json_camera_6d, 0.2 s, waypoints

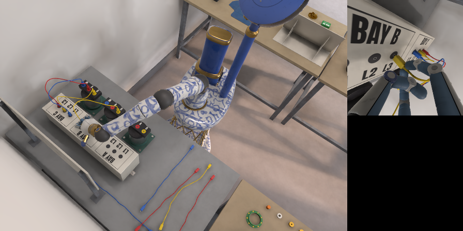R -492 38 1428, -64 -20 75, -38 -76 -53, 16, tips 0 28 99, 10 3 142, -9 3 141. Base. Camera 1488, 8 -48 -87
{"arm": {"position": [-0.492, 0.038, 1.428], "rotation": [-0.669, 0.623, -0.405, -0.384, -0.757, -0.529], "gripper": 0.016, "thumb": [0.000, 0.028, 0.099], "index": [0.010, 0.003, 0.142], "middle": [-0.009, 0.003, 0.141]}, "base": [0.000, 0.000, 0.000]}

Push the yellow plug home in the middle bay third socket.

{"arm": {"position": [-0.494, 0.046, 1.446], "rotation": [-0.670, 0.624, -0.403, -0.387, -0.757, -0.527], "gripper": 0.006, "thumb": [0.000, 0.028, 0.102], "index": [-0.005, -0.001, 0.133], "middle": [0.006, -0.001, 0.132]}, "base": [0.000, 0.001, 0.000]}
